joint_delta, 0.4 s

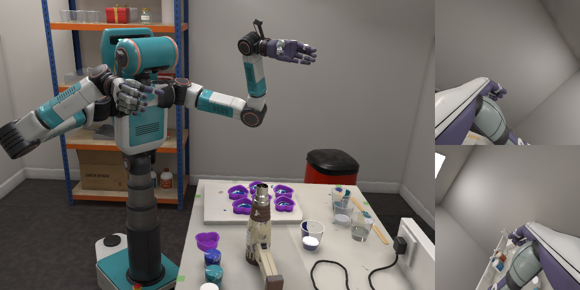R joints 73 70 -32 134 -142 75 -43, 532 -256 1275, 81 57 -17, 58 -81 6, 93, tips 15 -10 122, 21 103 119, 4 105 123, -13 105 119, -28 101 98. L joints 77 32 -13 111 20 -93 106, 613 264 1363, 86 -48 -14, -49 -87 -2, 93, tips 15 10 122, 21 -103 119, 4 -105 123, -13 -106 119, -28 -102 98. Torso joints 344. Camera 1367 -782 1505, -69 63 -35, 67 74 2

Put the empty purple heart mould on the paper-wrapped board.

R424514443483491403407500t500500500 L447476446443476575489500 T501
